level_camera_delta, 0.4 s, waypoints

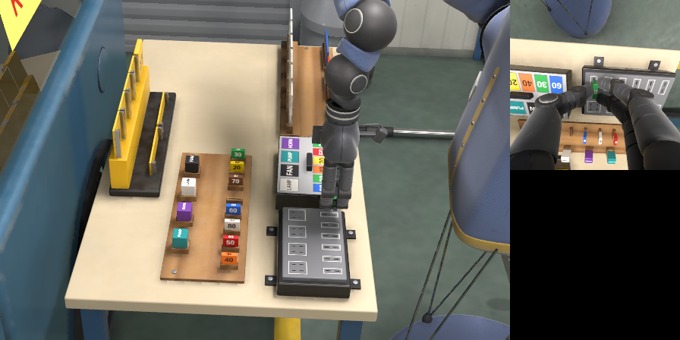R 177 974 1256, -1 100 0, -3 0 -100, 2, tips 0 -13 176, 15 12 178, -15 12 178. Camera 1067, 2 59 81, 100 -3 0

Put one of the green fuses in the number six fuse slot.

R499504501500500500498t500532481i500473486m500473486
